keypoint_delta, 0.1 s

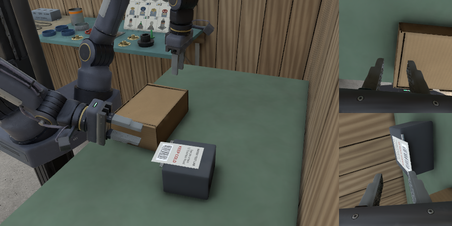R -99 405 544, 95 26 -19, -22 96 18, 40. L 11 368 848, -10 99 5, -42 0 -91, 36. Base. Camera 525, -2 54 84, 100 4 0

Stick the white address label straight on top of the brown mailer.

R510519476505519527493517518 L500500500 B500500500
